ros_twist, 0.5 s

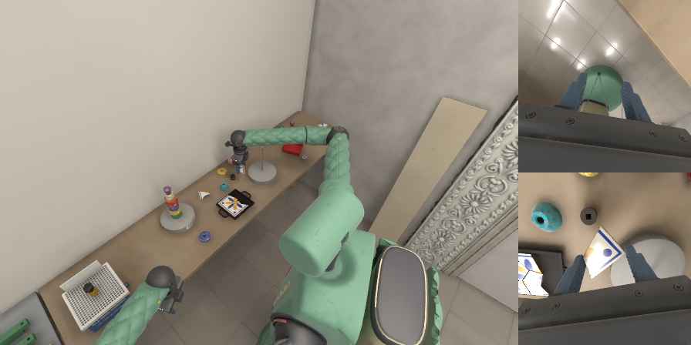R 623 -571 96, 0 -1 -100, 4 -100 1, 61. L 518 173 96, 0 0 -100, 18 -98 0, 52. Base. Camera 88 359 1139, 29 -64 -71, -91 -41 -1

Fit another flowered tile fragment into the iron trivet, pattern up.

right_twist: {linear: {x: -0.062, y: 0.222, z: -0.040}, angular: {x: 0.01, y: 0.00, z: 1.21}}
right_gripper: {position: 0.056}
left_twist: {linear: {x: 0.000, y: 0.000, z: 0.000}, angular: {x: 0.00, y: 0.00, z: 0.00}}
left_gripper: {position: 0.052}
cmd_vel: {linear: {x: 0.000, y: 0.000}, angular: {z: 0.000}}
